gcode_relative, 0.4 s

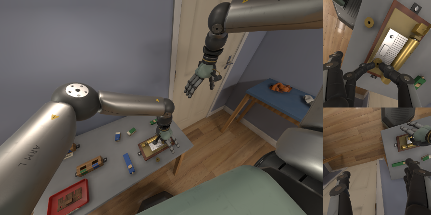R 501 -379 350, 0 0 -100, 0 100 0, 126, tips 0 -75 145, 23 74 147, 0 74 147, -23 74 147. L 430 -150 69, 0 0 -100, 84 54 0, 7, tips 0 13 143, 23 -84 142, 0 -12 145, -23 -90 139. Base. Camera 131 -30 692, 66 -23 -71, -34 -94 0

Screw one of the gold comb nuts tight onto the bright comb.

T2 G91 G1 X-0.3 Y1.2 Z-0.1 A-0.4 B0.1 C-47.5 S0.0
T2 M100 (index) 0.0 3.2 1.7
T2 M100 (middle) 0.0 0.2 -0.9
T2 M100 (ring) 0.0 -0.3 -1.0
